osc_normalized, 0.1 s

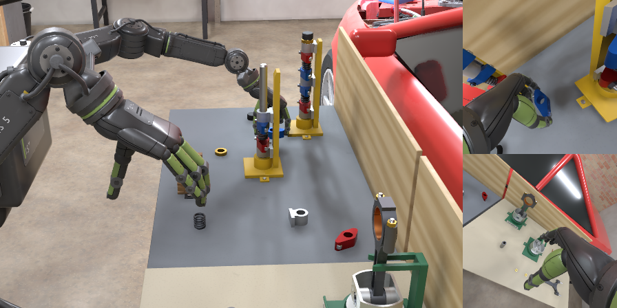R 399 -447 378, 0 0 -100, 100 0 0, 96, tips 15 -12 123, 21 106 124, 4 106 125, -13 107 122, -28 104 102. L 627 443 43, -4 -13 -99, -100 3 3, 44, tips 15 -7 125, 15 -88 126, 6 -44 64, -10 -41 57, -22 -41 52. Base. Camera 491 -1196 816, 1 89 -46, 100 -2 -2

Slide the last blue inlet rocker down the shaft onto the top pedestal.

[-0.002, 0.001, 0.002, 0.000, 0.000, 0.000, -1.00, 0.000, 0.000, 0.000, 0.000, 0.000, 0.000, 0.000, 0.000, 0.000, 0.000, 0.000, 0.000, 0.000, 0.000, 0.000, -0.146, 0.034, 0.014, 0.014, 0.027, 0.064, 0.40, 0.000, 0.000, 0.000, 0.000, 0.000, 0.000, 0.000, 0.000, 0.000, 0.000, 0.000, 0.000, 0.000, 0.000, 0.000, 0.000, 0.000, 0.000]
